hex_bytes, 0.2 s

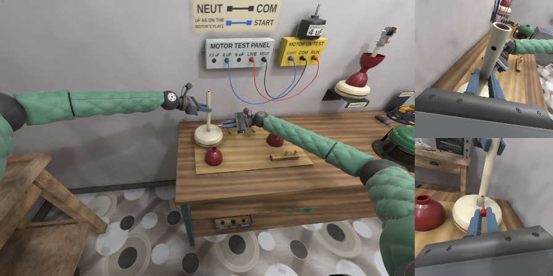R 90 550 716, -97 23 6, -5 -42 90, 13. L 3 437 711, 85 41 33, 37 0 -93, 20. Base. Head -6 41. Camera 667, 0 67 74, 100 0 0

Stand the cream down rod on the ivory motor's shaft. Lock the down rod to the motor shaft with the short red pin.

800800800800800800FFE80080080080080080094C800800800800800
